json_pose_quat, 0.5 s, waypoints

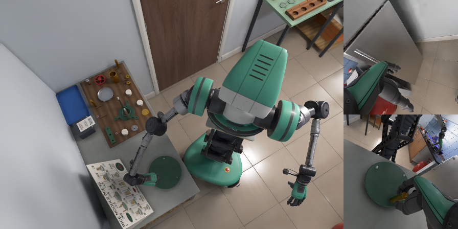R 431 -360 82, 1 -1 -100, -50 87 -1, 18, tips 15 31 124, 24 63 125, 6 64 126, -10 41 66, -21 39 59. L 235 442 119, -1 0 -100, -98 -17 1, 96, tips 15 12 123, 21 -106 124, 4 -106 125, -13 -107 122, -28 -104 102. Base. Camera 551 -97 1609, -35 -18 -92, -35 94 -5
{"right": {"position": [0.431, -0.360, 0.082], "rotation": [0.002, -0.259, 0.966, -0.007], "gripper": 0.018, "thumb": [0.015, 0.031, 0.124], "index": [0.024, 0.063, 0.125], "middle": [0.006, 0.064, 0.126], "ring": [-0.010, 0.041, 0.066], "little": [-0.021, 0.039, 0.059]}, "left": {"position": [0.235, 0.442, 0.119], "rotation": [0.005, 0.766, -0.643, -0.004], "gripper": 0.096, "thumb": [0.015, 0.012, 0.123], "index": [0.021, -0.106, 0.124], "middle": [0.004, -0.106, 0.125], "ring": [-0.013, -0.107, 0.122], "little": [-0.028, -0.104, 0.102]}, "base": [0.000, 0.000, 0.000]}

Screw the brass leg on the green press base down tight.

{"right": {"position": [0.431, -0.361, 0.080], "rotation": [0.000, 0.017, 1.000, -0.011], "gripper": 0.000, "thumb": [0.016, 0.041, 0.122], "index": [0.023, 0.057, 0.125], "middle": [0.006, 0.058, 0.124], "ring": [-0.010, 0.041, 0.064], "little": [-0.021, 0.039, 0.057]}, "left": {"position": [0.234, 0.441, 0.119]}}
